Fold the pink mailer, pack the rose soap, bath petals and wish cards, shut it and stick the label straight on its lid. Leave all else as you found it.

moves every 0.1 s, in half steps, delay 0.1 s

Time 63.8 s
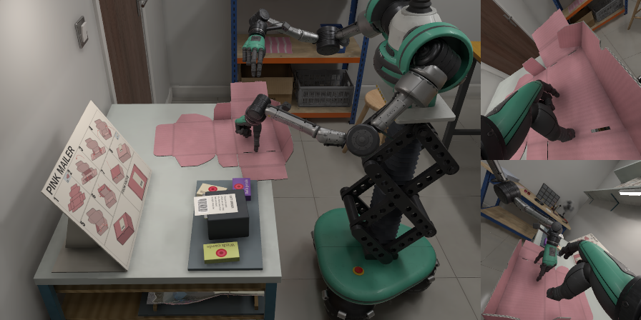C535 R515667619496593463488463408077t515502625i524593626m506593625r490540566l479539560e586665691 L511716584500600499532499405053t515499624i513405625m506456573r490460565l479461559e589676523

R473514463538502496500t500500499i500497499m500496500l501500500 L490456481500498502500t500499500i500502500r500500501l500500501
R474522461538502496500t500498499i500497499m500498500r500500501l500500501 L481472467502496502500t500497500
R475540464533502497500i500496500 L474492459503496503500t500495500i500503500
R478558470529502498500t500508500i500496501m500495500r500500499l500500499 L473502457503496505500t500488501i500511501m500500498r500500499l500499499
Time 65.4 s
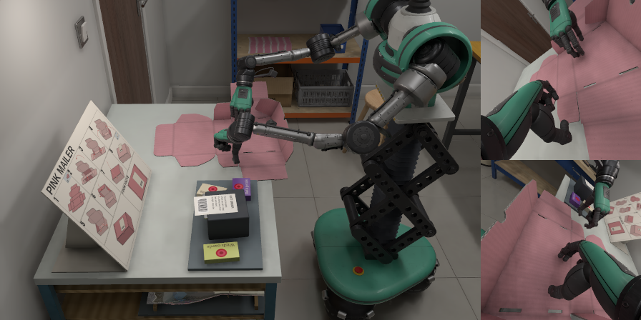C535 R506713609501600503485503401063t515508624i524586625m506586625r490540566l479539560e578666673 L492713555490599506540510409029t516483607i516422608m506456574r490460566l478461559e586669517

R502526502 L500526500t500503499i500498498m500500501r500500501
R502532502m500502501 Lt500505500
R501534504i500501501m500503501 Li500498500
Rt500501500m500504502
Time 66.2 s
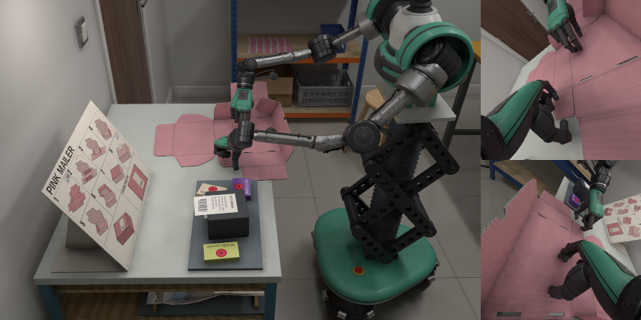C535 R506714609499600500485500401061t515507624i524584625m506583625r490540566l479539560e579667673 L492718555489599506540510409028t516483607i516423607m506456574r490460566l479461559e586670519

Rm499507502 L492504498
L490506498
Rt500501501i500503500m500508502
Ri500504500
hold
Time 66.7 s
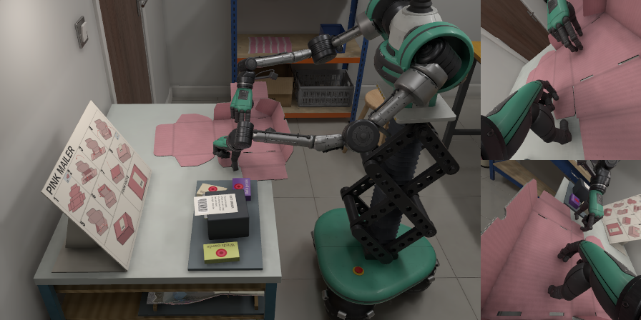C535 R506714609499600499485499401061t515508624i524585626m506584625r490540566l479539560e579667673 L491718554489599506540510409028t516483607i516423607m506456574r490460566l479461559e585669519

Rm500508501
Rm499509501 L494506501
Rt499501500 L496516501
R502534502i500504500 L495522505
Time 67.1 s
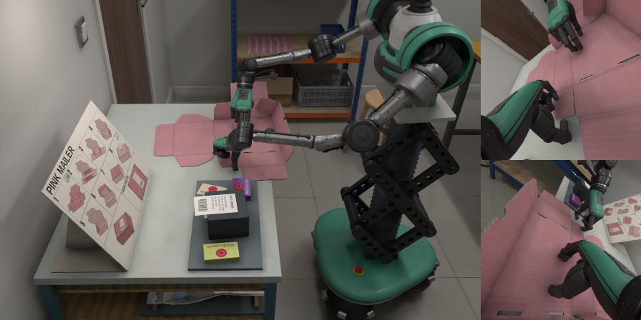C535 R506714609499600500485500401062t515508625i524585626m506585625r490540566l479539560e579667673 L491718554489599506541510409028t516483607i516423607m506456574r490460566l479461559e585669519

Rm500508502 L496518509
L493508515
L493508523
Rt499500500 L492504525
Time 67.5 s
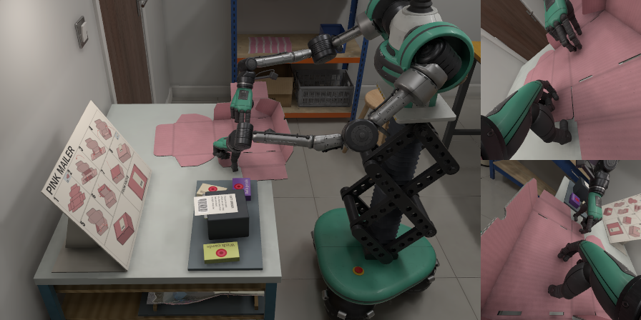C535 R506714609499600500485500401062t515508625i524585626m506586625r490540566l479539560e579667673 L491720557489599506540510409029t516484607i516423607m506456574r490460566l479461559e585670521

Rt499500499i500505499 L493496521
L494486517t502497499
Rm501509502 L494476517t503495498
Rm501510502 L494468519t503494497
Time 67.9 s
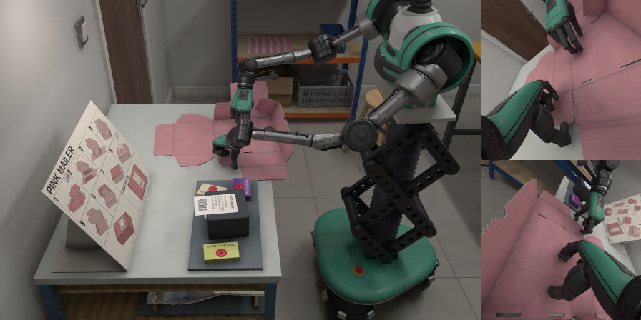C535 R505714609499600500485500401064t515506624i524587625m506584624r490540566l479539560e579667673 L491718558489599506541510409032t514487609i516423607m506456574r490460566l479461559e584670521

Rt499503500m501511502 L493466523t503493496
Ri500502501 L493464529
Rm501512503 L493464539t503493496
Rt499503501 L491468549
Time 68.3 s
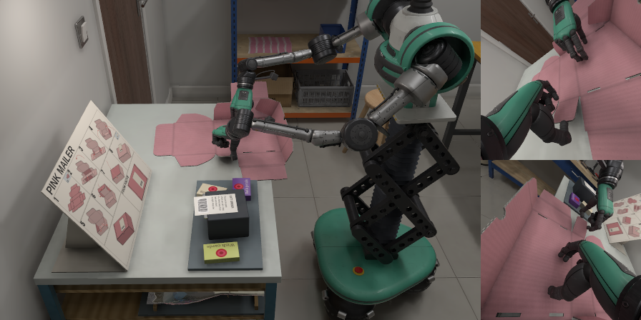C535 R505714609499600500484500401064t515507624i524588625m506585625r490540566l479539560e579667673 L490708561489599506540510409028t515483606i516423607m506456574r490460566l479461559e583668520

R503534503507500495500t499503501i500501501 L489476557
Ri501500500 L489488559
R502534502i500499500m501511502 L489498559
Rt500503500i500501500m501504501 L489506557t501502500
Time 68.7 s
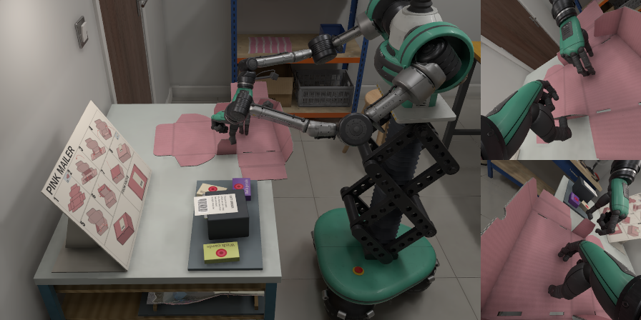C535 R506714609498600500484500401064t515508625i524589626m506586625r490540566l479539560e579667673 L489703571489599506540510409023t517478604i516423607m506456574r490460566l479461559e581667523

Rt500508499i499498500m500497500r500500498l500500498 L490516555t501504501
Rt500513499i499495500m500494500r500500497l501500497 L490520551504498501500t500505501
Rr500500497 L492520545513500505500t500505501
Rt500509500m500496500r500500497l501501497 L492520537519500508500t499504500
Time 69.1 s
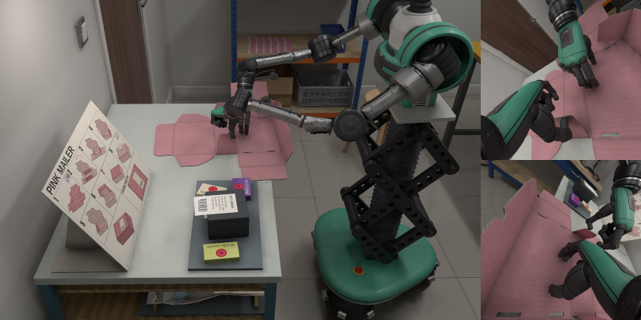C535 R505714609499600500484500401060t515510624i524587625m506584625r490540564l479539558e579667673 L488705582489599508541512409026t518481606i516423607m506456574r490460566l479461559e579667529

Rt500505500m500499500r500500497 L493532531515500505500t499503500
Rt500502500i500498500r500500497l500500498 L493546529
Rt500501500m500501500l500500498 L493550523
Rt501500500i500499500r500501499l500501499 L495544515t499501499
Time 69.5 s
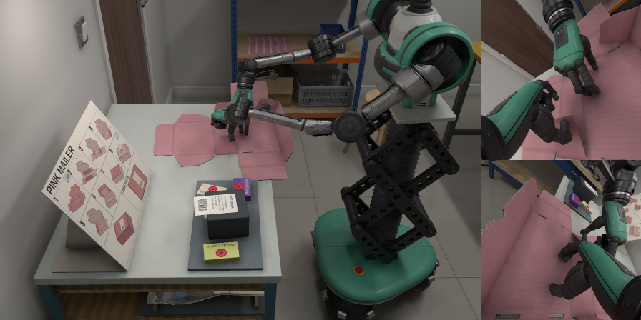C535 R505714608499600501484501401058t515512624i524586625m506583624r490540561l479540555e579667673 L487712589485598516540521411029t517484607i516423607m506456574r490460566l479461559e580670534

Rt500499501m500502501r500501500l500501500 L497526505
Rr500501502l500500502 L496512501
Rt500498500
Rr500500502l500499502
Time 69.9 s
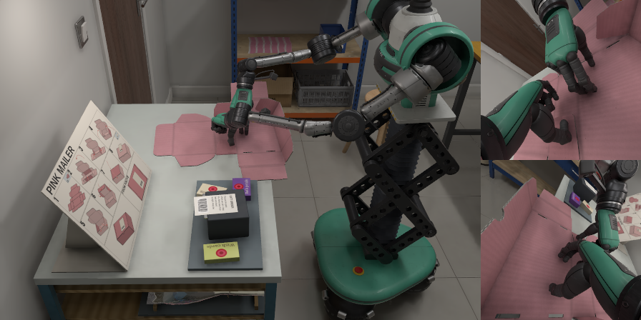C535 R505714608499600501484501401058t515512625i524586625m506583624r490541561l478540555e579667673 L487716590485598516540521411029t516484607i516423607m506456574r490460566l479461559e580670536

Ri500500501r500499502
Rl501500502
L499486487
Rt500498501r500500501 L500464471
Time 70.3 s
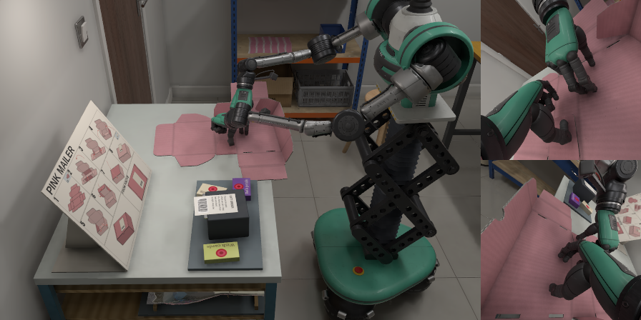C535 R505714608499600500484500401058t515511624i524586625m506583624r490540564l479540558e579667673 L487716590485598516540521411029t516484607i516423607m506456574r490460566l479461559e580670536

L501452457
L500452453t500500499
Rt500497500 L505452450502498498500t501500500
L509448451504496499500t501500500e513496452
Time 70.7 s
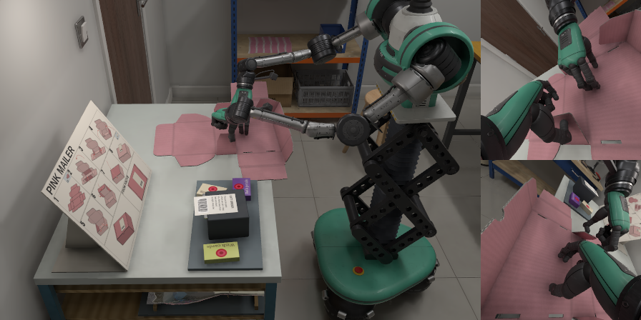C535 R505714608499600501484501401058t515512625i524586625m506583624r490540564l479540558e579667673 L488706581485598516540521411028t516483607i516423607m506456574r490460566l479461559e582670530

L520444449509490496500t500501500
L528440447514486493500t499500500
L523456462513488495500
L508480483
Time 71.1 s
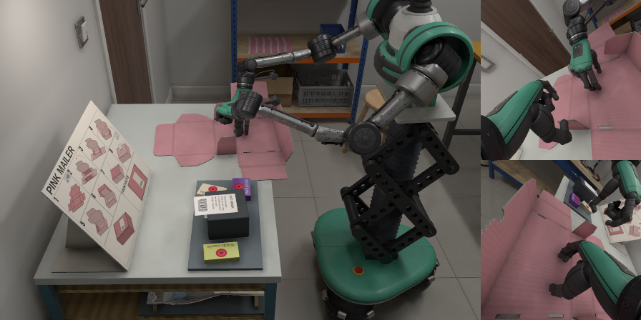C535 R505714608499600501484500401058t515511624i524586625m506583624r490540564l479540558e579667673 L494692570485596523548527417029t516484607i516423607m506456574r490460566l479461559e588671517

Rm500503501l500499501
hold
L496504501
hold
Li500499501
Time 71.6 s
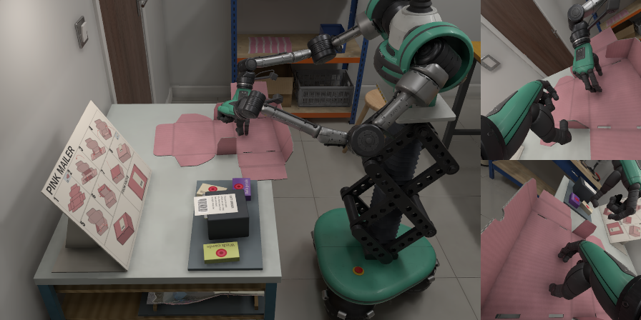C535 R505714608499600501484500401058t515511624i524586625m506583624r490540564l479539559e579667673 L494692570486596524548528417028t516483607i516423607m506456574r490460566l479461559e588671517

Lt501502506i500495508m500500507
Lt502510513i502486515m499495525
Lt499520516i502477514m498471544
Lt498524510i506480508m498448542
Lt499518503i506491503m501446523
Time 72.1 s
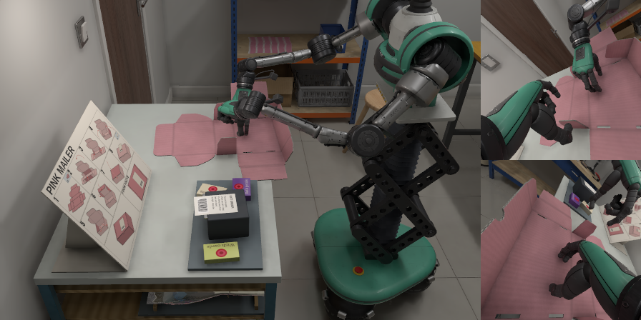C535 R505714608499600501484500401058t515511624i524586625m506583624r490540564l479539559e579667673 L494692570486596524548528417051t517494620i517406623m504450603r490460566l479461559e588671517

Lt500508499i505497500m503465505
Lt500503499i502498500m502485499
hold
hold
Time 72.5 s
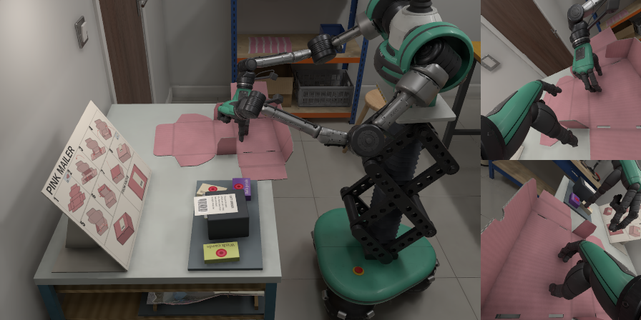C535 R505714608499600501484500401058t515511624i524586625m506583624r490540564l479539559e579667673 L494692570486596524548528417096t515511623i524396625m506395626r490460566l479461559e588671517

hold
hold
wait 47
L537500490504498501500t500498501i500502501m500502500
L579498479509494504500t500496502i500504502m500504500
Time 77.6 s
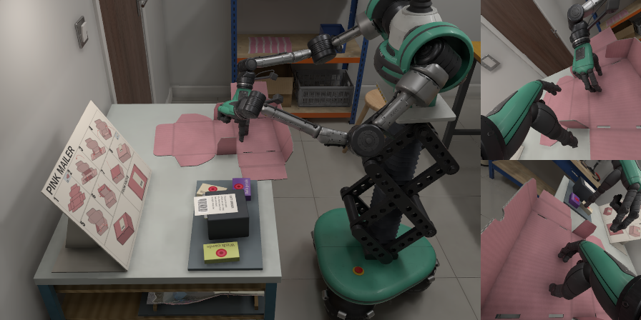C535 R505714608499600500484500401058t515511624i524586625m506583624r490540564l479539559e579667673 L495692570485596524548528417096t515512623i524394624m506394625r490460566l479461559e588671517

L601496472511492507500
L601496472511492507500t500499501i500504501
L600496474511494507500t500497501i500501500
L600500475511494505500t500491502i500502501m500503500r500500499
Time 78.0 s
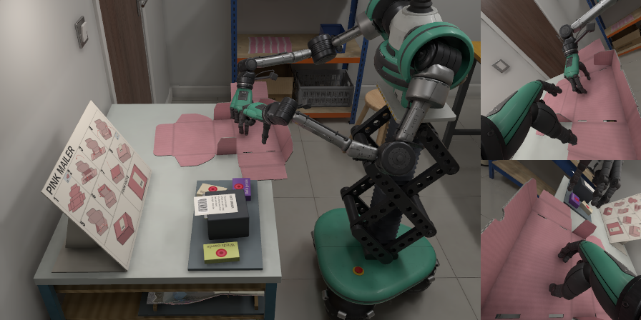C535 R505714608499600500484500401058t515511624i524586625m506583624r490540564l479539559e579667673 L515690564479593530551537422095t515509624i524399626m506398625r490460566l479461559e608679506

L600508484511494505500t500498501i500501500m500502500r500499500e623512475
L598522493511492505500t500495501i500504501m500503500r500500499
L590540508509492504500t500482502i500510501m500509500r500500498l500499498
L575558521507492504500t500501500i500499500m500501500r500500501l500499500
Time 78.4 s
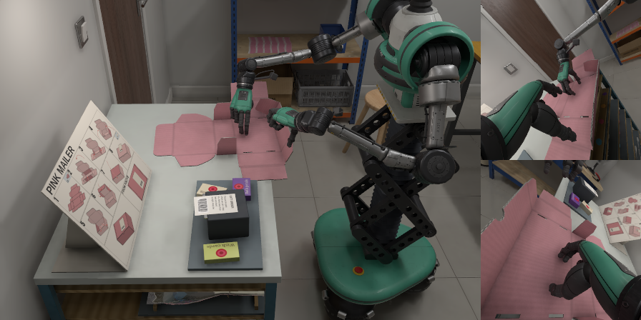C535 R505714608499600500484500401058t515511624i524586625m506583624r490540564l479539559e579667673 L536692562472589536553545428085t515502626i524402626m506401625r490460565l479461559e633681500

L538566531505496503500t500493500i500503500m500505500r500500499l500500499
L502566537504498501500t500511498i500496499m500496500r500500501l500500501
L471562538t500507498i500498499
L460552534r500500501
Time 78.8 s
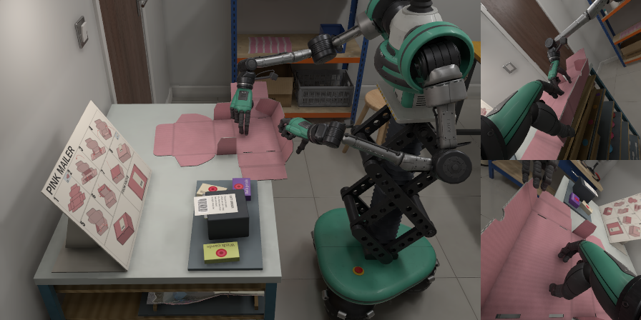C535 R505714608499600500484500401058t515512624i524586625m506583625r490540564l479539559e579667673 L543705568469587538555549432081t515500626i524404626m506404626r490460565l479461559e647684504

L470532522t500503499
hold
hold
L496502499
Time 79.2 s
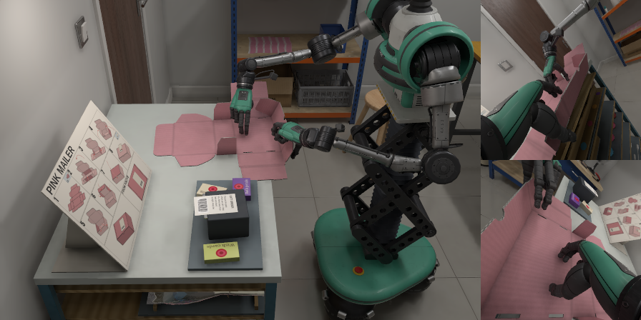C535 R505714608499600500484500401058t515512624i524586625m506583625r490540564l479539559e579667673 L539710572470587538555549432088t515505625i524402626m506401625r490460566l478461559e642687508

L492500498
L478494497
L462486497
L453482498500504500500
